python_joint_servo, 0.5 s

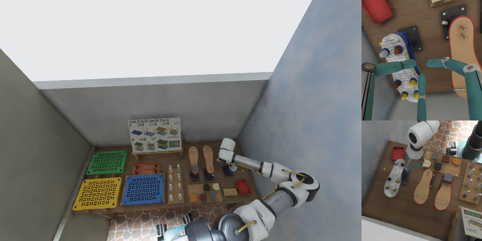R joints 96 87 -117 127 64 -78 12, 417 -495 1008, 9 -21 -97, 83 55 -5, 25, tips 0 -19 199, 16 9 199, -17 9 199. Torso joints 512. Base. Camera 49 -34 2035, 63 -18 -75, -28 -96 -1
arm.servo_j([1.671, 1.514, -2.046, 2.215, 1.115, -1.357, 0.205])
arm.gripper.move(0.025)
arm.move_thumb(0.000, -0.019, 0.199)
arm.move_index(0.016, 0.009, 0.199)
arm.move_middle(-0.017, 0.009, 0.199)
torso.move(0.512)
base.move(0.000, 0.000, 0.000)

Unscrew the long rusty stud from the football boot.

arm.servo_j([1.731, 1.759, -2.066, 2.222, 1.067, -1.262, 0.440])
arm.gripper.move(0.026)
arm.move_index(0.017, 0.009, 0.200)
arm.move_middle(-0.017, 0.010, 0.200)
torso.move(0.511)
